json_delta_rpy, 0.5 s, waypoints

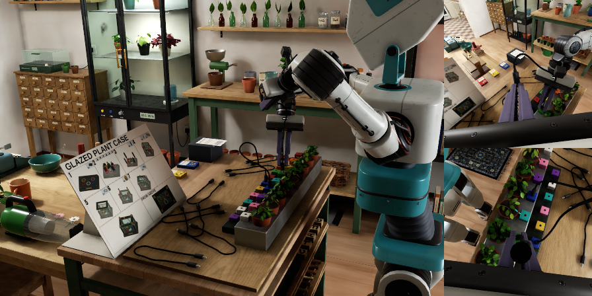R 413 -69 126, -10 46 -88, 98 21 0, 12. L 442 30 351, 60 -54 -59, -65 -76 4, 4. Base. Camera -57 1386 721, 41 -85 -33, -90 -43 -3

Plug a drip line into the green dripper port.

{"right": {"position": {"x": 0.0, "y": -0.1, "z": -5.5}, "rotation": {"roll": -0.1, "pitch": 0.0, "yaw": 0.0}, "grip": 0.00}, "left": {"grip": 0.00}, "base": {"forward": -0.1, "left": 0.0, "turn_left": 0.0}}
